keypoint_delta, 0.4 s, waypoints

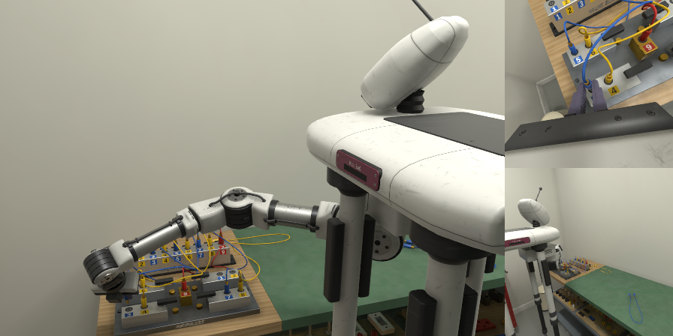R -363 667 1032, -1 76 65, 100 1 1, 13. Base. Camera 774, -1 29 96, 100 2 0

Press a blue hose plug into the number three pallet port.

R501503500512501499487501499
